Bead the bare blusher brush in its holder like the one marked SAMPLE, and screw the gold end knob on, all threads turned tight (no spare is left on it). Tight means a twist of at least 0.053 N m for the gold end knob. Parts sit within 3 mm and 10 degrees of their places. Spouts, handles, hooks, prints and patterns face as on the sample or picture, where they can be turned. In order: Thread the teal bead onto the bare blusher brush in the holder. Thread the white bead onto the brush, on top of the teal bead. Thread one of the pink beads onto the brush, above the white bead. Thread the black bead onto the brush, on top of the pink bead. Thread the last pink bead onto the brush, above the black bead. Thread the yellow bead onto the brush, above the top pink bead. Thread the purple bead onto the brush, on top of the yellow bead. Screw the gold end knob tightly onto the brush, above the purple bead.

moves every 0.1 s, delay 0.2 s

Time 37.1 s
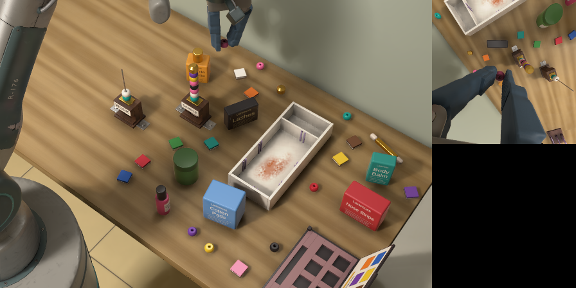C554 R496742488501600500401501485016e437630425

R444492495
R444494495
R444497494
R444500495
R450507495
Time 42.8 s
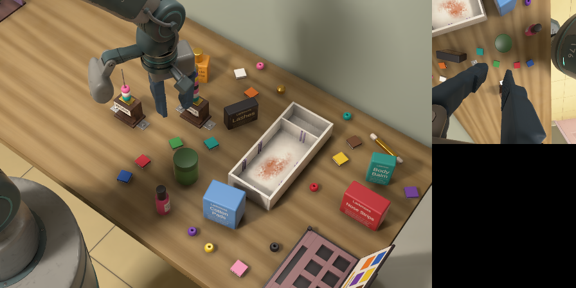C554 R478752448499600501409499460032e427620405

R540505454499487499500
R540505455499487499500
R540505455499487499500
R540505455499487499500
R539506455499488499500
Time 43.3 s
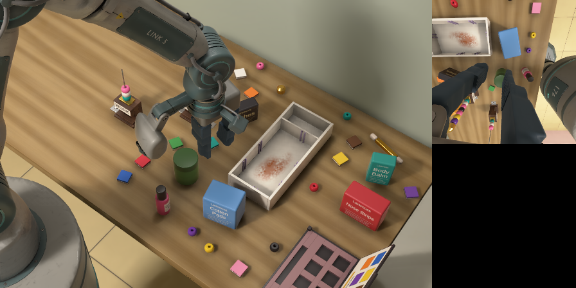C554 R498755425499600501420500440032e438623399

R539507455499489498500
R538514457499490498500
R535524460499490499500
R527537469498492499500
R519547478499494499500
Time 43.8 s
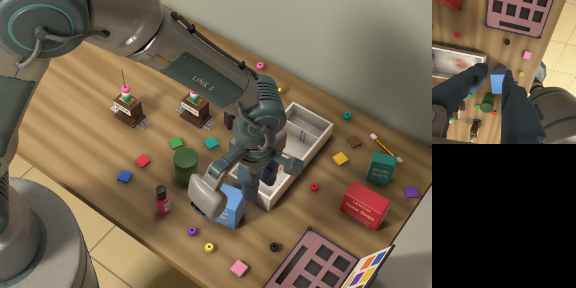C554 R518760403499600501434501425032e453629392

R509550489499496499500
R503546495
R500533499
R499520500
R499508500
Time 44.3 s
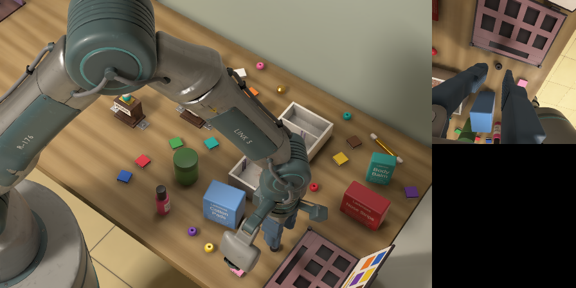C554 R525782395499600500440500420032e470642390

hold
R499499500
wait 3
R498498500
R497498501
hold
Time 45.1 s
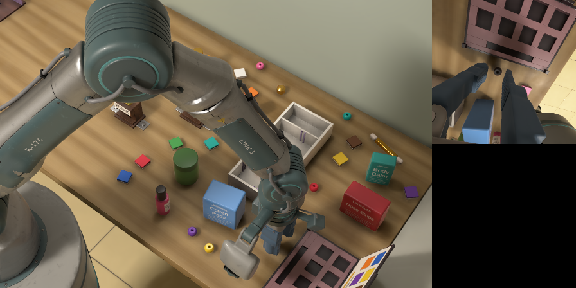C554 R525786395500600500440500420032e471643391

hold
hold
R499503500
R498507500
R499511500
R499513501
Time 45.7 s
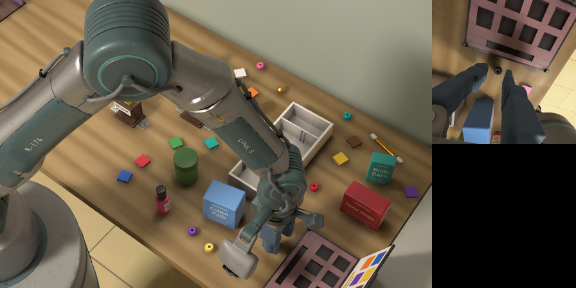C554 R525787395500600500440500420032e472644391

R500512502
R500508502
R500504501
R500502501
hold
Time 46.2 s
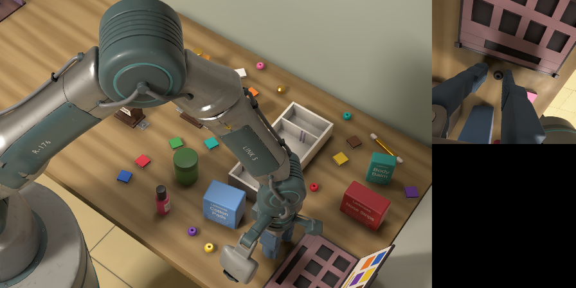C554 R525793396500600500440500420032e476647392

R499500500
hold
hold
R499500500500500500482
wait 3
R499497500
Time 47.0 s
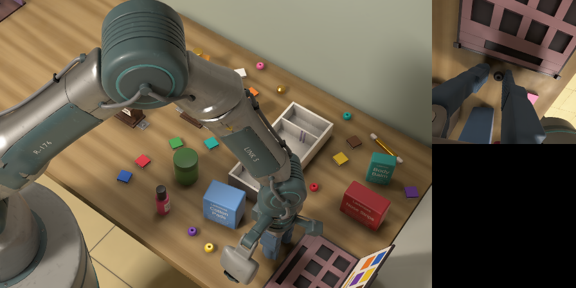C554 R525793396499600500440500420017e476648392

R499492500
R499480500500500499496
R498467500
R497455500500501500500
R497448502500502501500
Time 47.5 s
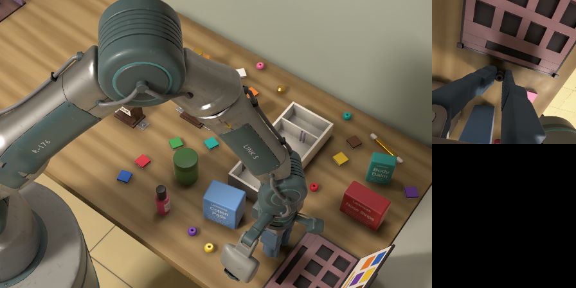C554 R526788396500600500440500420016e471643391

R493446507500505501500
R486448515500508500500
R477456524500511500500
R470466532500514500500
R466477537501516501500
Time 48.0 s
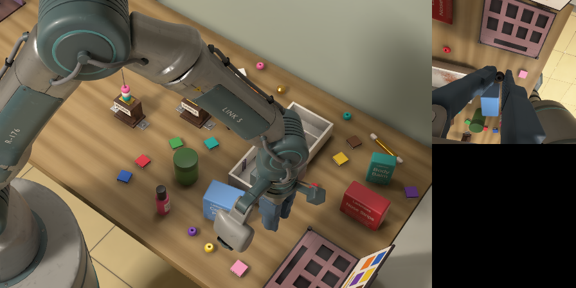C554 R522763400501600500433500425016e453629392

R464485541501517501500
R462490542501518501500
R462491543501519500500
R461491542501520500500
R462491542501520501500
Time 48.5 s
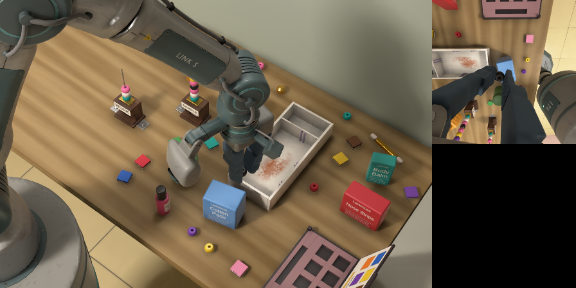C554 R505753420500600499414500448016e438623399

R462491543501521501500
R462491543502521501500
R461491543502521500500
R461492543501521501500
R461492543501521501500
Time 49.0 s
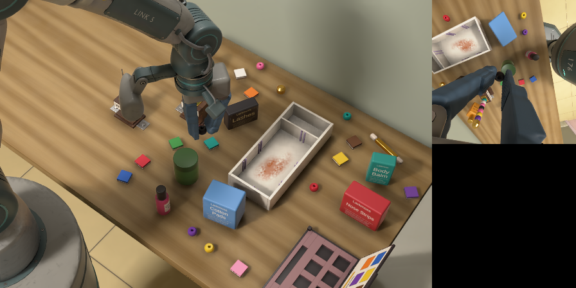C554 R486749442501600499401500483016e427620403

R462492543501520501500
R462491542501519501500
R462491543501518501500
R462492543502517501500
R462493543502516501500
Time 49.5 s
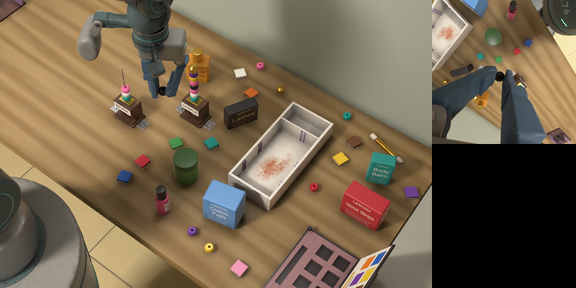C554 R467745463501600499402501519016e420619408

R464498539501514501500
R469505535501511501500
R478511525501507501500
R489513512501504500500
R497511503501502500500
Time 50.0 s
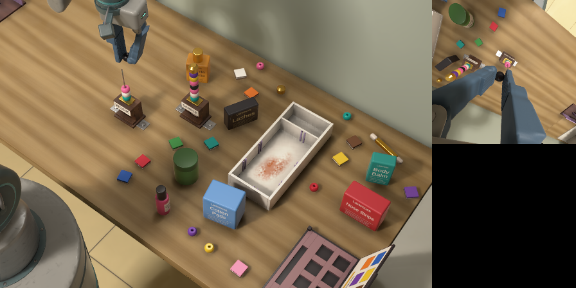C554 R450744483500600499409500542016e417621417

hold
hold
hold
hold
hold
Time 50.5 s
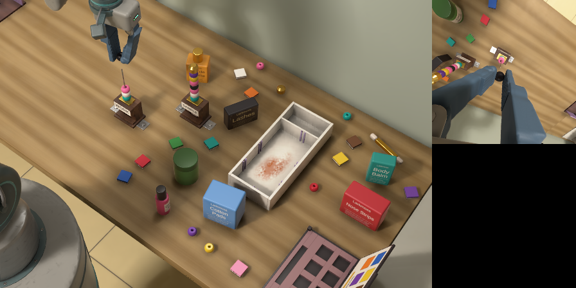C554 R449748485500600500410500544016e417622419

hold
R501499498
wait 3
R498503496
R497508494
R498510494
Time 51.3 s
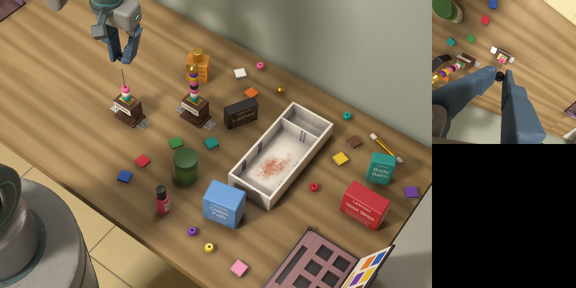C554 R449748485500600500410500544016e417622419

R499509496
R500507498
R500506499
R500506499
R500507499
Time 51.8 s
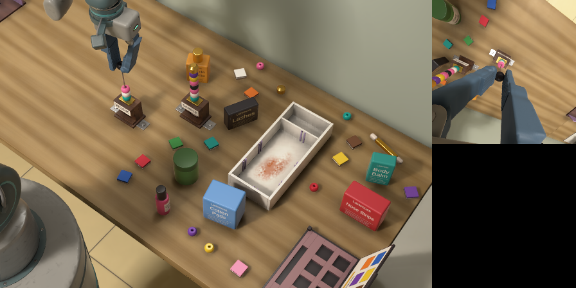C554 R448753483500600500410500544016e418623421

R500510499
R499514499
R499520499
R500523499
R500521499
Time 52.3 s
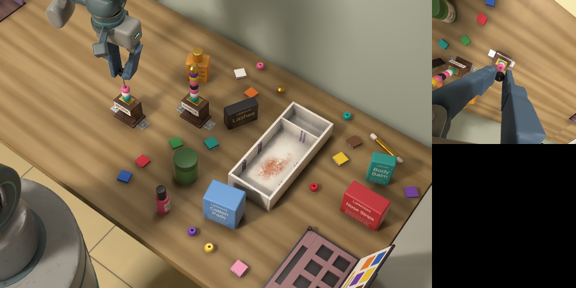C554 R448760483500600500410500545016e420625425

R500516499
R499509498
hold
hold
hold
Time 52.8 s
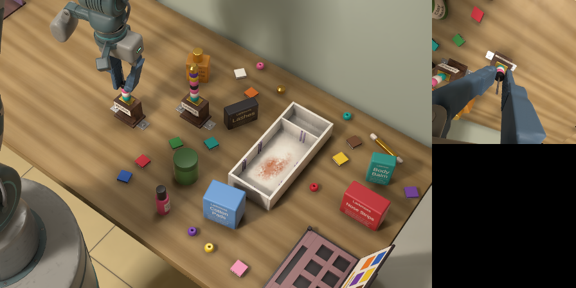C554 R448768483500600500410500545016e423628430

R500498499500501500516
hold
R500499499500500500500
hold
R500498499
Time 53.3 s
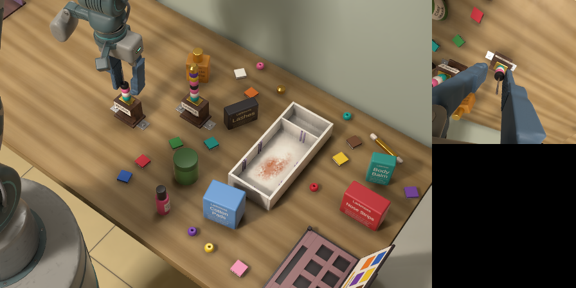C554 R448768483500600500411500545032e423628430

R499493500
R498486500
R498473500
R500461499
R504451501
R511450504501501500500
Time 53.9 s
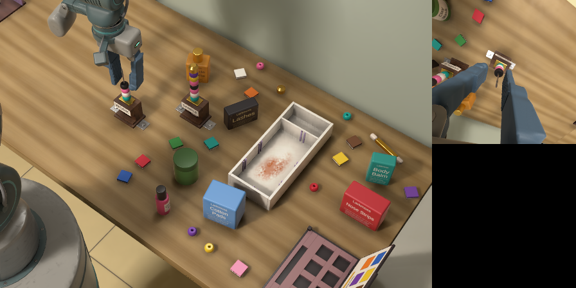C554 R448760484500600500411500545032e419625424

R527463514502502499500
R543480521503502499500
R553495527503503498500
R554500527504503498500
R553502526505503497500
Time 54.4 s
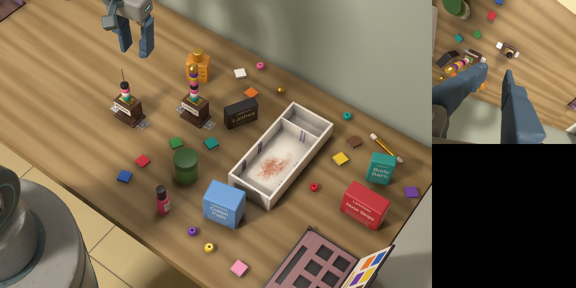C554 R461743490501600503412500547032e423624422

R553502526505503496500
R553504527505504496500
R553505527506504496500
R553506527506504496500
R553508527506503496500
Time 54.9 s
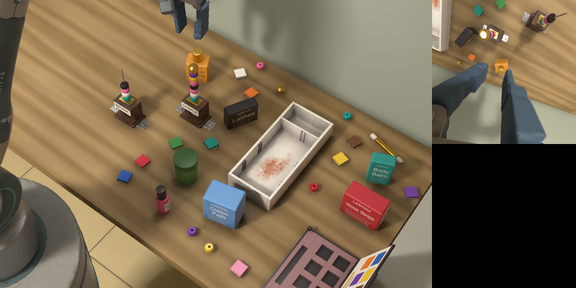C554 R488744504506599510415500552032e437634432

R551515526505503496500
R548523525505503496500
R542532522505503496500
R535539519504503496500
R526542513504503497500
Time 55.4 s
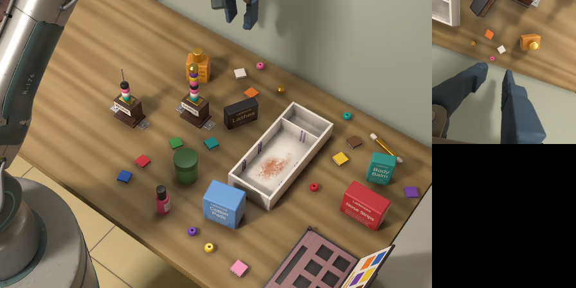C554 R515752517512598518418500557032e451649442

R516541509
R508534504502501498500
R503528502
R501524501
R500523500
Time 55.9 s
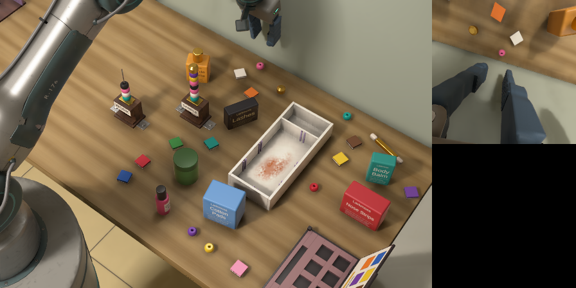C554 R525772523516596521420500560032e459662448

R500521500
R499518499501500500500
R499512499
R499507499
hold
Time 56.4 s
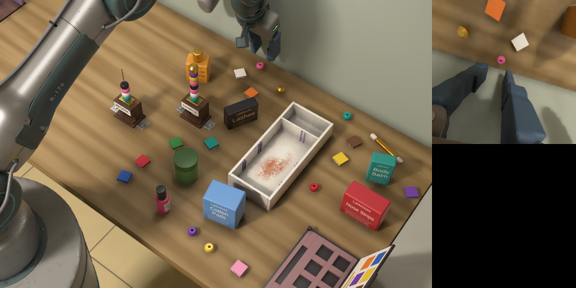C554 R525783523516596522420500560032e461667451

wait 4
R499498499
hold
hold
hold
R499502500
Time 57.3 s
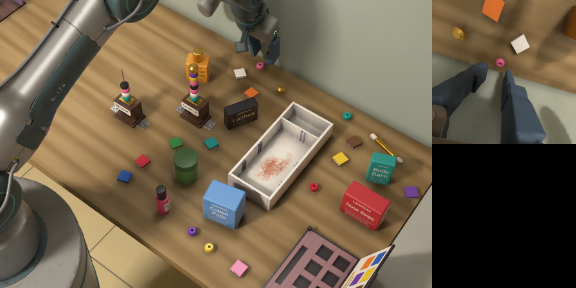C554 R525784523516596522420500560032e461668451

R499505500
R500510499
R500513498
R501514497
R501511497
R501505498
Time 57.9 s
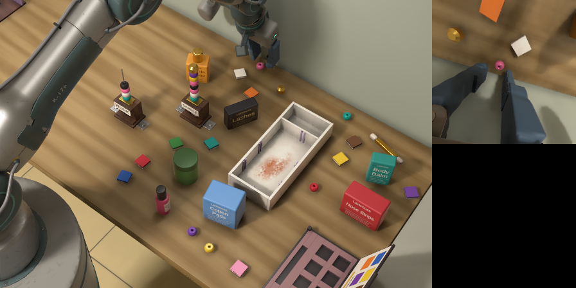C554 R525789523516596522420500560032e463671452

R500502499
hold
hold
hold
R499499499500500500482
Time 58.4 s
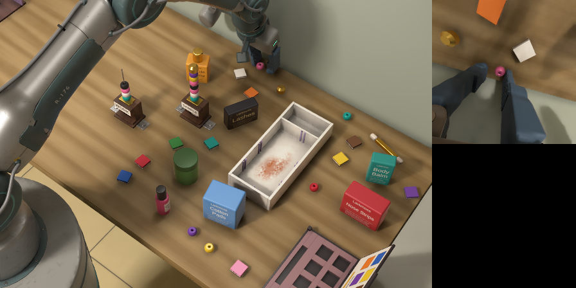C554 R526792523516596522420500560032e463672452

hold
hold
hold
R500498499500500499496
R500493499
R499486499
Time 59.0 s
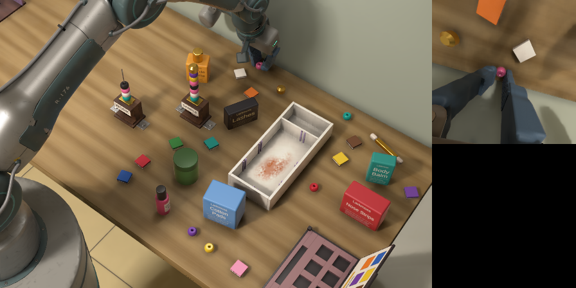C554 R526792522516596522420500560016e463672452

R499473499
R498461499
R494450497
R490446495500499501500
R483447492
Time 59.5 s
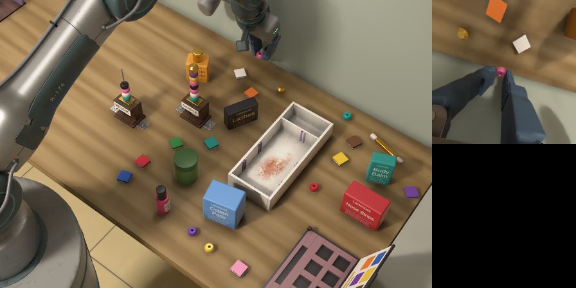C554 R525778522517596522420500560016e460663449

R476451488500498500500
R467457484499497500500
R461462481499497500500
R456471479499497501500
R453479477500497501500
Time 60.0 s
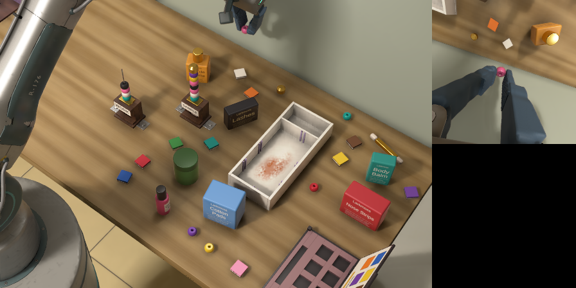C554 R512754516516596523418501557016e447644439

R451485476500496501500
R449489476500496501500
R448490476499496501500
R449491475499497500500
R449491475499497500500
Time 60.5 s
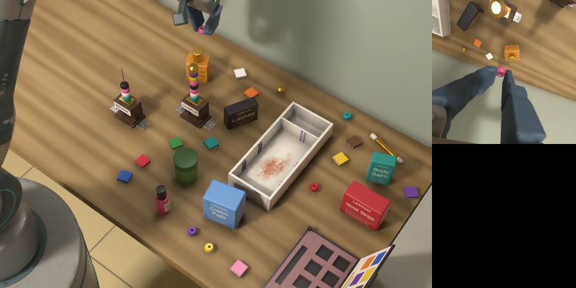C554 R487746504515596524414500551016e431629426

R449492475500497501500
R449493475500497501500
R450495476500497501500
R454499478499497501500
R462504481
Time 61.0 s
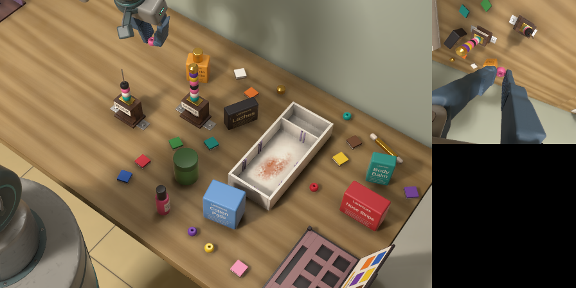C554 R461743492514596525412501547016e416620412

R476508488500499501500
R489510495
R498507499
hold
hold
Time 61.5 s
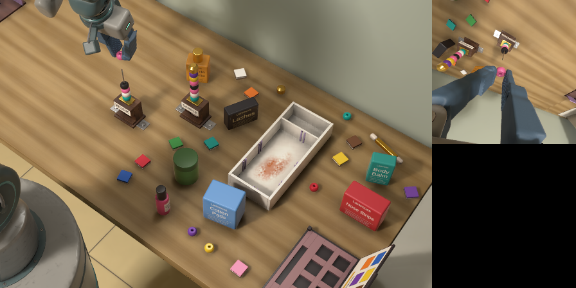C554 R450747487513596525411500545016e413619409

R499498498
hold
hold
R499504496
R499508494500499500500
